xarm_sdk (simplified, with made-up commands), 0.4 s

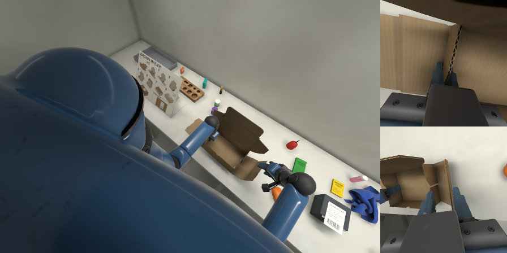R 452 -111 161, 28 35 -89, -4 -93 -38, 36. L 471 221 18, 10 -1 -99, -5 -100 0, 6. Base. Camera 75 43 890, 37 33 -87, 66 -75 0
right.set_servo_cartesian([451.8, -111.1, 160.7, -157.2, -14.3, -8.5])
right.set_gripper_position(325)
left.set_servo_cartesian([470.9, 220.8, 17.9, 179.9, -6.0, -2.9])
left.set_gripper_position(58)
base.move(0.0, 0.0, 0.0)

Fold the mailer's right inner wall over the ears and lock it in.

right.set_servo_cartesian([451.7, -169.9, 97.9, -143.5, -10.4, -10.4])
right.set_gripper_position(398)
left.set_servo_cartesian([470.2, 220.9, 4.4, 180.0, -5.0, -2.9])
left.set_gripper_position(0)
base.move(-0.1, 0.0, 0.0)
